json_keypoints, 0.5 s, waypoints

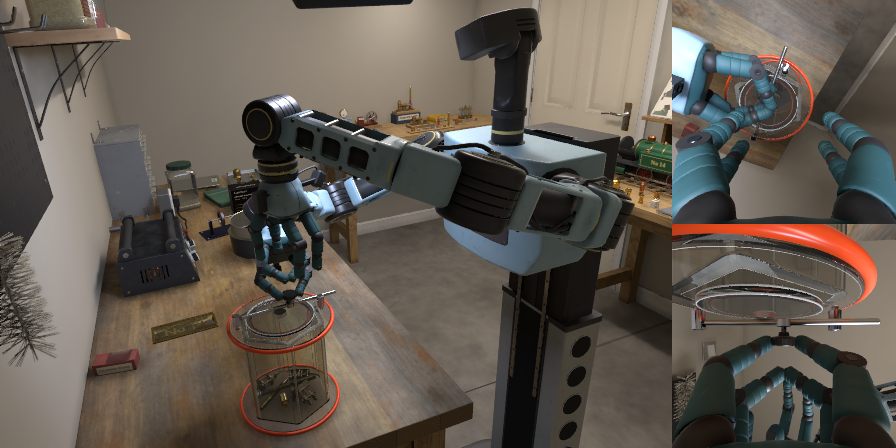R 536 42 237, 7 94 -35, -100 7 -1, 20, tips 19 -18 130, 19 18 130, -19 6 126, -19 -6 126. L 538 74 305, 0 0 -100, -41 91 0, 81, tips 18 48 131, 19 -49 132, -19 -48 131, -19 48 132. Base. Camera 698 757 642, -31 -87 -38, -93 36 -6
{"right": {"points": [527.0, -69.8, 279.1, 555.3, 41.0, 237.7, 515.9, 43.8, 237.1], "thumb": [18.6, -17.8, 130.2], "index": [18.6, 17.9, 130.4], "middle": [-18.6, 6.0, 126.4], "ring": [-18.6, -5.6, 126.4]}, "left": {"points": [538.1, 74.2, 425.2, 517.7, 119.8, 305.1, 559.0, 28.0, 305.4], "thumb": [18.3, 48.0, 131.5], "index": [18.6, -48.9, 131.7], "middle": [-18.6, -47.9, 131.4], "ring": [-18.6, 48.2, 131.7]}, "base": [0.0, 0.0, 0.000]}

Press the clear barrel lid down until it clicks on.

{"right": {"points": [533.5, -69.5, 279.6, 554.6, 41.8, 238.1, 529.7, 43.6, 237.8], "thumb": [18.6, -3.9, 124.9], "index": [18.6, -6.0, 119.6], "middle": [-18.6, -3.2, 121.9], "ring": [-18.6, 2.2, 121.9]}, "left": {"points": [538.0, 74.1, 425.2, 517.7, 119.6, 305.1, 558.9, 28.1, 305.4], "thumb": [18.2, 47.7, 131.5], "index": [18.6, -48.8, 131.8], "ring": [-18.6, 48.1, 131.8]}}
